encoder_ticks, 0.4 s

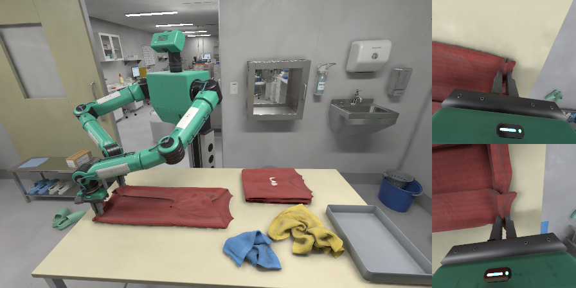R joints 73 30 -107 104 -112 69 52, 492 -94 34, 0 1 -100, 48 -88 -1, 8. L joints 64 7 -82 59 65 -80 -100, 674 4 33, 0 0 -100, 47 -88 0, 9. Torso joints 729. Base. Camera 954 852 679, -76 -50 -42, -54 84 -4
2882,2384,829,3228,779,2837,2634,8,2777,2129,1110,2715,2793,1140,913,9,729,0,0,2048

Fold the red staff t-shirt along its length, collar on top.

2912,2345,860,3280,805,2896,2703,7,2794,2225,1131,2871,2809,1080,957,8,729,0,0,2048
